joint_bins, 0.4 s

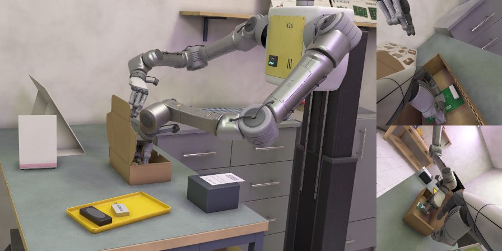R joints 24 65 -30 113 98 -49 -62, 583 -272 173, 32 19 -93, 4 97 22, 15, tips 15 29 134, 17 72 136, 7 47 80, -11 44 72. L joints 42 12 -53 80 55 -59 -29, 605 -94 19, 5 0 -100, -11 99 0, 9, tips 16 -31 122, 19 -65 123, 7 -49 67, -11 -47 61. Torso joints 861. Base. Camera 1051 1382 522, -38 -90 -22, -93 37 6

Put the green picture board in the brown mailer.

128 128 128 127 128 128 128 36 128 128 128 128 128 128 128 128 128 128 128 128 129 126 127 122 130 130 124 0 128 128 128 128 128 128 128 128 128 128 128 128 128 128 128 128
